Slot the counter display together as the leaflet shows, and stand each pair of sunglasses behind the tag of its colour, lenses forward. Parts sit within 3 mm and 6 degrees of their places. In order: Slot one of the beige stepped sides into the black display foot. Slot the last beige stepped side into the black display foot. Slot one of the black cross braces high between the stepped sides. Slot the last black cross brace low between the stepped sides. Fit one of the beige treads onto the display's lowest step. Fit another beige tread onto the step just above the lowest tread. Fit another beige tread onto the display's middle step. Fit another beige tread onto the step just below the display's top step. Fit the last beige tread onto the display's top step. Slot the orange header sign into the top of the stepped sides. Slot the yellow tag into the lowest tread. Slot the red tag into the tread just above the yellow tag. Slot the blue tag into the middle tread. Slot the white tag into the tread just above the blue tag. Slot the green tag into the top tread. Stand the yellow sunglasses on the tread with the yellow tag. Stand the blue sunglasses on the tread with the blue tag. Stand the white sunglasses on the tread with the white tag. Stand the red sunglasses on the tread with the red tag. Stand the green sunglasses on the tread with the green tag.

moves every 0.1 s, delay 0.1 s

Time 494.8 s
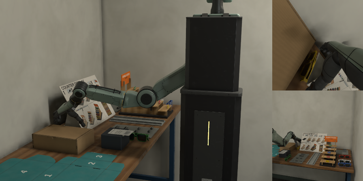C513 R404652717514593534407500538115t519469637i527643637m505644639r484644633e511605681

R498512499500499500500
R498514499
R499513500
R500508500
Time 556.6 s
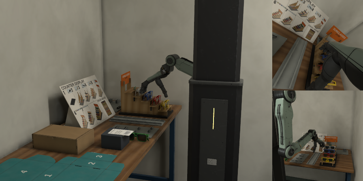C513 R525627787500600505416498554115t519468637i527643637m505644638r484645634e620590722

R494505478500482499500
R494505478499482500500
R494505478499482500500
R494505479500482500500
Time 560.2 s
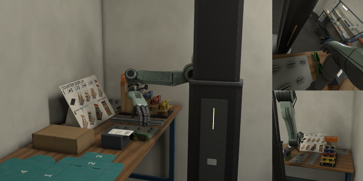C513 R501646704490599494547500412115t519468637i527643637m505644638r484645634e573582729

R495503483499482501500
R495503484499482501500
R495503485500482500500
R495503485500482500500
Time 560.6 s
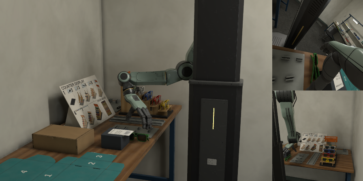C513 R499647698491599491567500426115t519468637i527643637m505644638r484645634e566579726

R495503487499482500500
R496502488499482500500
R496502490500482501500
R497503493500482501500
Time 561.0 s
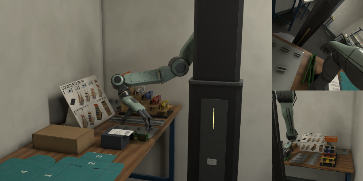C513 R497649692494599488587500451115t519468637i527643637m505644638r484645634e554571720

R498507496500486500500
R499510499500492500500
R500507500500496500500
hold
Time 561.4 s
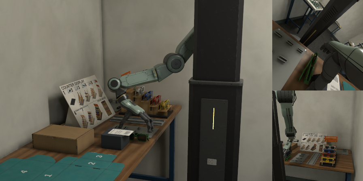C513 R496652691496599487594500465115t519468637i527643637m505644638r484645634e548566717

hold
hold
hold
R501507499
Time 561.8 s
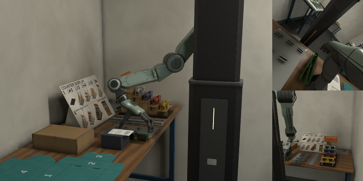C513 R496652691495599487594500465115t519468637i527643637m505644638r484645634e548566717

R501513499
R500514499
R500512499
R501507500
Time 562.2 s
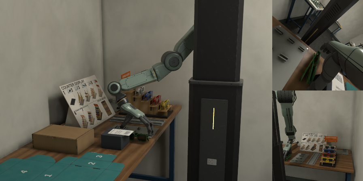C513 R496658690496599487594500465115t519468637i527643637m505644638r484645634e544563716

hold
hold
Rt500502501i500499501m500498501r500497502
Rt500506503i500495504m500494504r500493505
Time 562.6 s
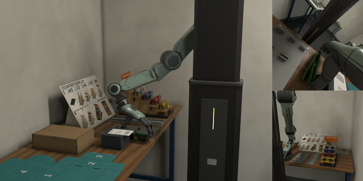C513 R497658690495599487594500465115t519468637i527643637m505644638r484645634e544563716

Rt500509505i500492506m500491506r500490507
Rt500511506i500490507m500490507r500489507
Rt500508505i500489507m500489507r500489506
Rt500503503m500493504r500496502
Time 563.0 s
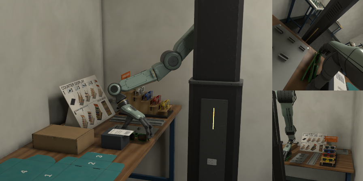C513 R496658690495599487594500465115t519477642i527636643m505634645r484633642e544563716

Rt501497498i500498500m500502498
R500501500500500501500t501501499i500496500m500504497
Rt500506500i500496500m500502497
hold
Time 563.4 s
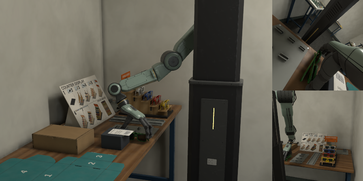C513 R497658690495599487594500465115t520476641i527633644m505633645r484631643e545563716

Rt499510503i500492504m500496502r500497502
Rt500507502r500496502
Ri500489504m500497502
Ri500488504m500498501r500498501
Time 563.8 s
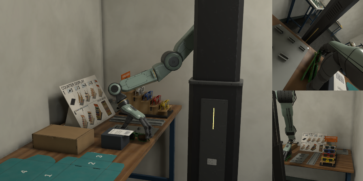C513 R497658690495599487594500465115t519481643i527636643m505629647r484628645e545564716

R500496500500501500500i500488505
R500491500500503500500
R500491501500507500500
R501493503500511500500
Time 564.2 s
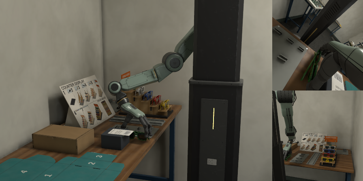C513 R496656690495599487592500462115t520481643i528636644m505628647r484627645e547565717

R501493505500514500500
R501494508500517500500
R501494510499518500500
R501493512499519500500
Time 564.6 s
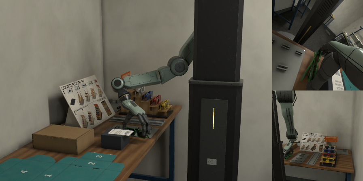C513 R497653694492599489579500439115t520481643i528636644m505627647r484627645e557573723

R501493514500519500500
R501493515500518500500
R501493516500518500500
R500493517500519500500
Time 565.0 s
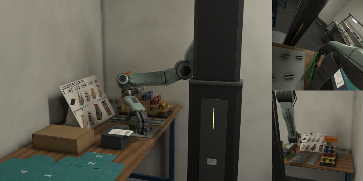C513 R497649700489599492558500419115t520481643i528636644m505627647r484627645e566579728

R500493518500519500500
R501493518500519500500
R501494519500518500500
R500494519500518500500
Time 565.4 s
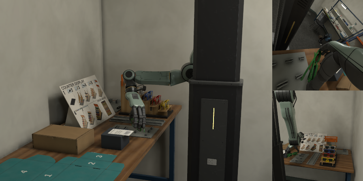C513 R497646709487599495532499405115t520481643i528636644m505627647r484627645e575583731

R500493519500519500500
R501493519500519500500
R501492519501518500500
R501492518501518501500
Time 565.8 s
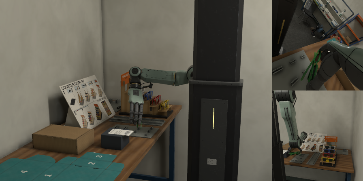C513 R497643717486599499503499400115t520481643i528636644m505627647r484627645e583586733

R501492518500519501500
R501492517500519500500
R501492517500519500500
R501493517500518500500t501504501i498488504
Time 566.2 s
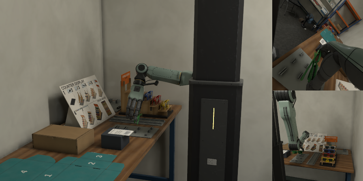C513 R497639726486599503474499404115t520481643i528636644m505627647r484627645e591588733

R501492516500518500500
R501491516501519500500
R501491516501519500500
R501492516500519500500
